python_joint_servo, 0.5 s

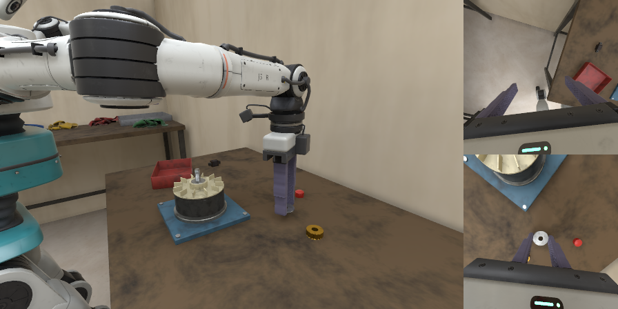R joints 64 84 -69 80 88 -85 -102, 398 -589 31, 0 0 -100, 99 13 0, 40. L joints 125 16 -113 76 125 -87 52, 500 80 239, 0 0 -100, 0 -100 0, 128. Torso joints 349. Base. Camera -35 -801 292, 74 61 -29, 63 -78 -5
right.servo_j([1.116, 1.463, -1.201, 1.398, 1.540, -1.477, -1.772])
right.gripper.move(0.040)
left.servo_j([2.175, 0.277, -1.976, 1.327, 2.184, -1.526, 0.916])
left.gripper.move(0.128)
torso.move(0.349)
base.move(0.000, 0.000, 0.000)

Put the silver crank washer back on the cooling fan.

right.servo_j([1.178, 1.616, -1.107, 1.789, 1.605, -1.633, -1.521])
right.gripper.move(0.000)
